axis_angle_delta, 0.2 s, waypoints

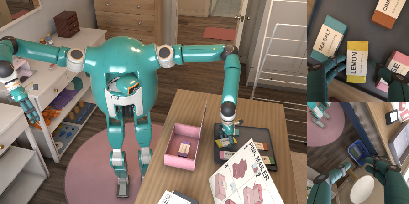R 404 -368 311, 34 35 -87, 72 50 49, 35, tips 0 -27 146, 12 25 147, -12 25 147. L 333 534 22, -5 14 -99, 99 16 -3, 59, tips 0 38 145, 12 -37 146, -12 -37 146. Base. Camera 1282 114 1061, -78 3 -62, 6 100 -2

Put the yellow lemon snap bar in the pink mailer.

right position: 0.0 0.0 0.0; gripper: 3.5; thumb: 0.0 0.0 0.0; index: 0.0 0.0 0.0; middle: 0.0 0.0 0.0
left position: -0.1 0.0 -0.2; rotation: -0.27 0.90 -0.33 0.4; gripper: 4.1; thumb: 0.0 -1.2 0.0; index: 0.0 1.2 0.0; middle: 0.0 1.2 0.0
base: 0.0 0.0 0.0
